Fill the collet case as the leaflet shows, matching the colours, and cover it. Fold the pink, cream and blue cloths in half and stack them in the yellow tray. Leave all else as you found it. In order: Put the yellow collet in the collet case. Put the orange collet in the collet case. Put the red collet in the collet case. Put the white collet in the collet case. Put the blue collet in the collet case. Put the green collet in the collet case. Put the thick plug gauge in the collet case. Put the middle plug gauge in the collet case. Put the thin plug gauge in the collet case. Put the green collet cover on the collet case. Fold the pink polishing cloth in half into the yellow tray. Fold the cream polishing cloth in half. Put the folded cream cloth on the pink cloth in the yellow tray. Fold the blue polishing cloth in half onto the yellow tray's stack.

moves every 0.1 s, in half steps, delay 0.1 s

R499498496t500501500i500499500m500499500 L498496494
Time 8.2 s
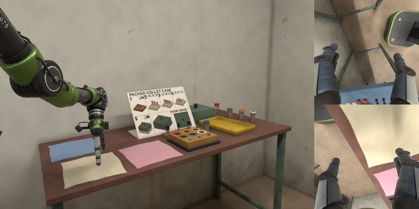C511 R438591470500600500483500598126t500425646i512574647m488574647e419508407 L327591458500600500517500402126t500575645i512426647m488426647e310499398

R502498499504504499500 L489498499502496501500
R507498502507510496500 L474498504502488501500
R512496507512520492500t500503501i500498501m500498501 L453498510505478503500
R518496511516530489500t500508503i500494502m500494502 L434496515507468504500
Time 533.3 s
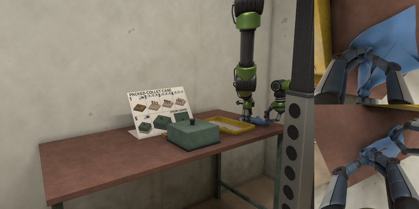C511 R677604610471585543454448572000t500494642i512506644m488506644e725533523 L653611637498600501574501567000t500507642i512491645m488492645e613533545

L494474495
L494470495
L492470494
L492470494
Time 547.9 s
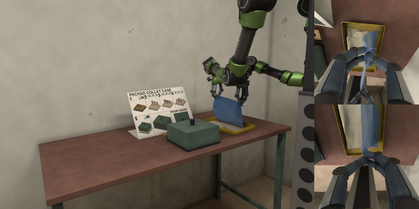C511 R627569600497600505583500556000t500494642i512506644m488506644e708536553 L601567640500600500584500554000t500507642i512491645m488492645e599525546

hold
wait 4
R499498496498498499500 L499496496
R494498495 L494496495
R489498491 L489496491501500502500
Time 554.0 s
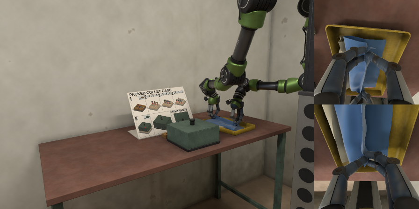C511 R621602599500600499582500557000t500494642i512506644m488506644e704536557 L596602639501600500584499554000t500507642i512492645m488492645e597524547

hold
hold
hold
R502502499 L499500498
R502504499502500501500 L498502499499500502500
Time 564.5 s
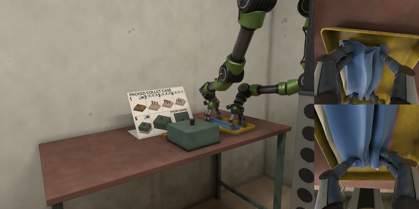C511 R620610598496600498582505557058t500464645i512538646m488538646e704536557 L593610638495600497584505553061t500540646i512461647m488463647e596522551

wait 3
R499500498499500502500 L499500498499500504500
R502498499496500507500t500500501 L501498498496500507500
R502498499495500510500t500499500 L502496499495500510500t500499500m500499500
R504496501493500512500t500498500 L504496501493500512500
R505496503493500512500m500499500 L505496503491500513500
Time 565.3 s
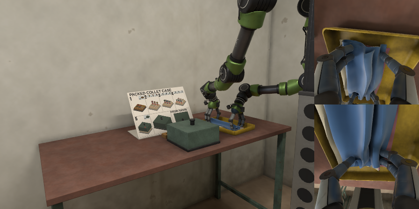C511 R620610598492600496582509556058t500463645i512538646m488538646e704536557 L593609638492600496584509553061t500540645i512462647m488463647e597522551

R507496502492500515500i500499500 L507496502492500515500m500499500
R507498502493500512500i500499500m500499500 L507496502493500512500
R507498504 L509498502495500510500
R507500504497500505500i500499501m500499501 L507498502
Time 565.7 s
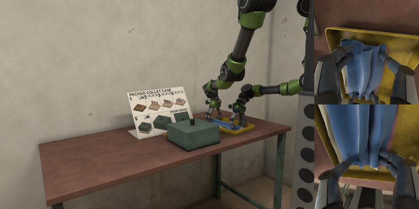C511 R621609598485598492581517556058t500462645i512537646m488537646e705536555 L594608639485599492583517553059t500538645i512462647m488463647e599520554

R507500502m500500501 L507500502
Rm500501501
Ri500502500 L504500501t500503501
R502500499m500503500
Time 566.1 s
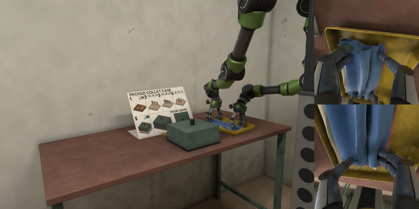C511 R622609599483598491581519556055t500462645i512535647m488534647e705536555 L595608639484598490583519553058t500537645i512462647m488462647e599520555

Ri500503500m500504500
Lt500504500
Ri500503500m500504501
Rm500504501 Lt500504500
R502500499m500504501 L502500499t500504500
R504500501499500502500 L504500499499500502500
R507500502497500505500m500504500 L507498502497500505500
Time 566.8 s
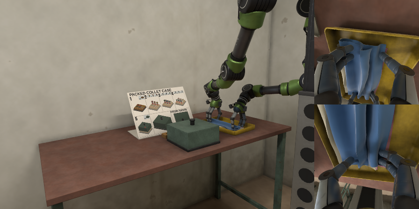C511 R622609599484598491581519556058t500462645i512537646m488536647e705536555 L595608639484598490583519553060t500540645i512462647m488462647e600519555

R511500503497500505500 L509498503
R514500504497500505500m500505500 L512498505498500507500
R514500506497500505500i500502501 L512498505498500507500t500502500
R514500506497500505500 L512498507498500507500t500501500
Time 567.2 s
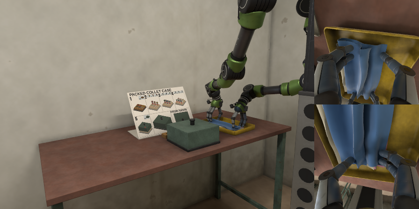C511 R623608600481598489580522555058t500462645i512537646m488537646e705536554 L596608640481598489582522552061t500541645i512462647m488462647e600519557

R514500506497500505500m500504501 L510498507497500505500
R514500504497500505500 L510498507497500505500t500499500
R514500504i500502500 L510498505
R511502503499500502500 L507498504499500502500t500499500
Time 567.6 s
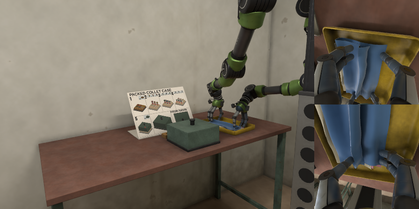C511 R625608601478597488580525555059t500462645i512537647m488538647e705536554 L598608642478597488582525552061t500540645i512462647m488462647e602517559

R509502502
Ri500501500 L504498499
hold
L501498498
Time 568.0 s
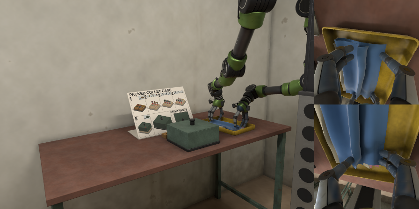C511 R626608601478597487580526555058t500462645i512538647m488536647e705536553 L599608642477597487582526552060t500540645i512462647m488462647e602516561

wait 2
R501494498 L499494498
R499488498i500500499m500505500 L497488497
R494478495 L494480493
R487470491i500499500m500501500 L489474491
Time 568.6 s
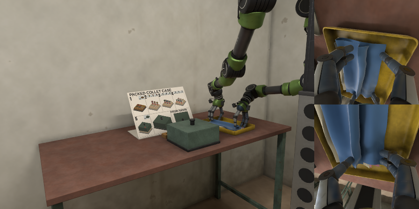C511 R627607601478597487580526555060t500462645i512538647m488540647e706536553 L599607642477597487582526552060t500540645i512462647m488462647e602516560

R477466484m500497499 L483470484
R467466479 L475470480
R459472475m500497500 L469476474
R457480475 L467480472
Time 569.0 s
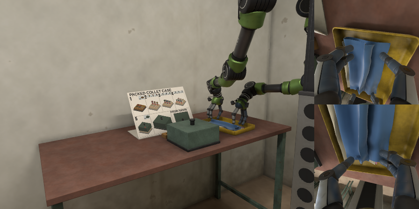C511 R623602599478597487580525555059t500462645i512537647m488538646e706536553 L596603640477597487582526552060t500540645i512462647m488462647e602519556

R460490476 L467490474
R464498477 L472498477
R472508481499500502500 L478506481
R479514485 L483512484
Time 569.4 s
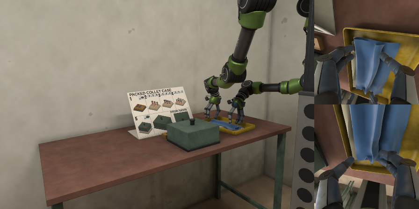C511 R616601596478597487580525555058t500462645i512537647m488537647e706536555 L591601636477597487582526552060t500540645i512462647m488462647e600522551

R485518490 L486516487
R489520491 L489518491
R491520492500500500500 L491518492
R491518492 L494516493
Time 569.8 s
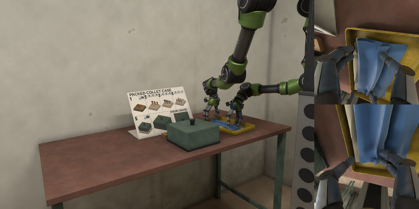C511 R614604594477596487579526555058t500462645i512537647m488537647e705536556 L588604635477597487582526552060t500540645i512462647m488462647e599523550

R494514493 L496514493
R496512495 L496510495
L499506496
R499504498 L499502498
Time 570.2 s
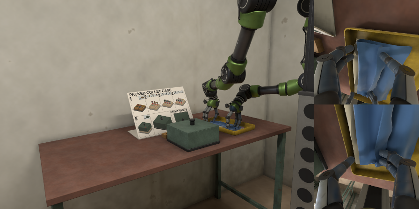C511 R613606594477596487579526555058t500462645i512537647m488537647e704536557 L588606634477597487582526552060t500540645i512462647m488462647e599523550

R499502498
hold
L499500498t500499500
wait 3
R502500499 L501500498
Rm500500499 L504500499
R507500502 L507500502
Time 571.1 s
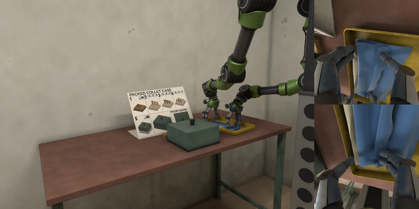C511 R613607594477596487579526555058t500462645i512537647m488537647e704536557 L588607634477597487582526552060t500539645i512462647m488462647e598522550

R509500503 L507500504
R514500504 L510500505
R514500506m500501501 L512500507t500501501
R516500506 L513500509t500502501
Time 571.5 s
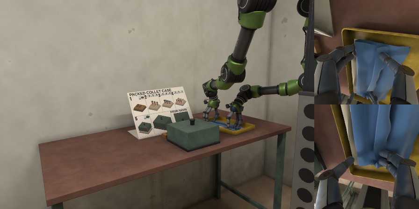C511 R614607594477596487579526555058t500462645i512537647m488536646e704536557 L589607635477597487582526552058t500537645i512462647m488462647e599522551

R516498506 L513500509
R514500506 L512500507t500503500
R514500506 L512500505t500504500
Rm500502500 L509500503
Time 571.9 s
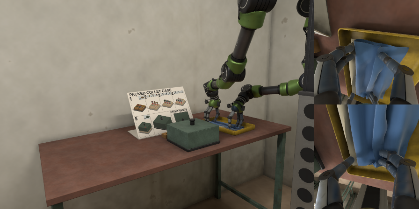C511 R616607596477596487579526555057t500462645i512537647m488536647e705536556 L591607636477597487582526552058t500537646i512462647m488462647e599521553

R509500503 L509500502t500504500
Rm500503500 Lt500504500
Lt500505500
Rm500504501
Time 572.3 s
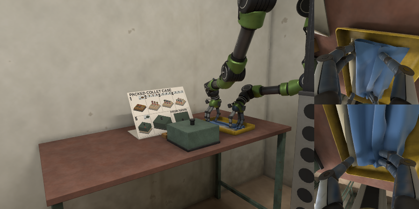C511 R618607596477596487579526555057t500462645i512537647m488536646e705536555 L592607637477597487582526552059t500538646i512462647m488462647e600521554

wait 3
Rm500504500
hold
hold
R499500496 L499500498
R496500495502500499500 L497500497
R492500494 L494500493
R490498493 L491500492
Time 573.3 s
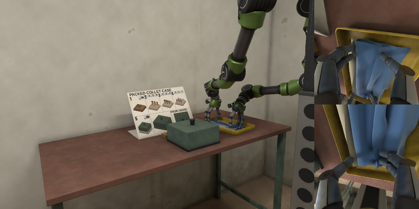C511 R617607596477597487579526555058t500462645i512537647m488537647e705536555 L592607637477597487582526552060t500540645i512462647m488462647e600520554

R487498491 L489500491
R485500490 L488500489
R484500488 L488500487t500500501
R485500490m500499500 L488500487t500498500
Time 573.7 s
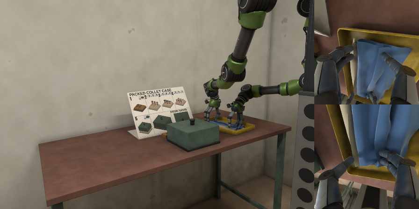C511 R616607595478597488580525555059t500462645i512537647m488540647e705536556 L591607636478597487582526552064t500543645i512462647m488462647e599521553

R486500489m500498500 L488500489
R489500491m500497500 L491500490t500497500
R492496494m500497500 L494498493t500497500
R497492497m500497500 L496494495t500496500
